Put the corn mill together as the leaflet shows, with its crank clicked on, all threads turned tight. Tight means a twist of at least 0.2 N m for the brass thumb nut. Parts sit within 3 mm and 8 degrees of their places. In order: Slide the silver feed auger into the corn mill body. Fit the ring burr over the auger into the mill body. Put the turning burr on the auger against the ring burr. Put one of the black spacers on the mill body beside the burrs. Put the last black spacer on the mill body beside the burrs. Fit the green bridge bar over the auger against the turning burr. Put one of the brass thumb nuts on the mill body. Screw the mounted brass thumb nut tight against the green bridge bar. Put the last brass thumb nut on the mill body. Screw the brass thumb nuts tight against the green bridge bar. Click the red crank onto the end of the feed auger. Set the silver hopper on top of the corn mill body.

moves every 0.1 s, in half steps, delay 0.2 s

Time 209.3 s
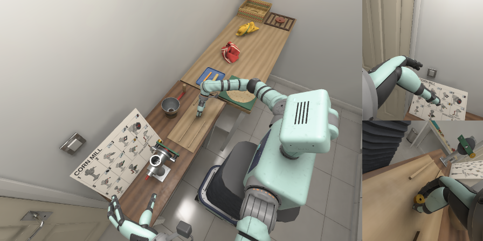C559 R534740407500600500455500410023t512521605i518557605m504556606e614690427 L471616262480550584597522510081t513510603i518411604m503411605e529658189

Rt502515495i499489497m500495499
Rt501514496
Ri500488497
R503490501
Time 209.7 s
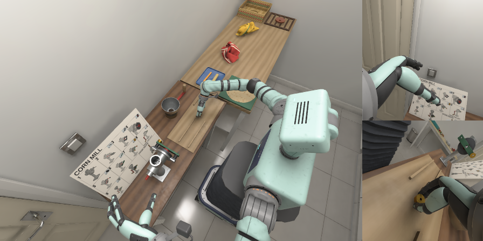C559 R534740407500600500455500410020t513523604i517556605m504555605e614691427 L471616262480550584597522510081t513510603i518411604m503411605e529658189

R502480499498502501500
R499468494494502501500
R497460484490504503500
R489454468479508503500
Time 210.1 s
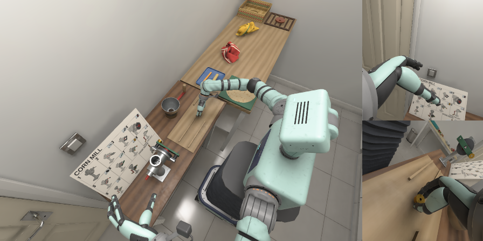C559 R534738407500600499455500411020t513523604i518555605m504555605e614690427 L471616262480550584597522510081t513510603i518411604m503411605e529658189

R481452451467514505500
R472454434454518507500
R467460423446520508500
R466464416444522509500
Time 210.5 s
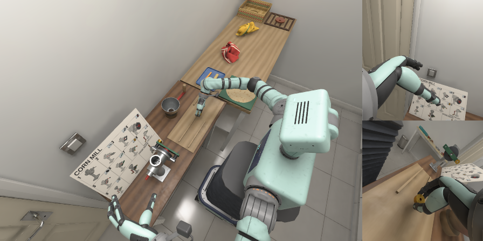C559 R531729399497599484450485415020t513523604i518555605m504555605e614689427 L471616262480550584597522510081t513510603i518411604m503411605e529658189

R467464414443524510500
R466466412440524509500
R466466412442524508500
R466468412443524510500
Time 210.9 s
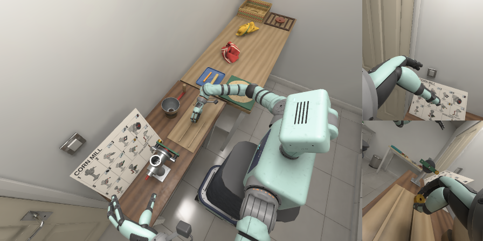C559 R523720380486584447439451438020t513523604i518555605m504555605e614700422 L471616262480550584597522510081t513510603i518411604m503411605e529658189

R467468409443524510500
R466468408443524510500
R466468408443524510500
R467470409443522510500
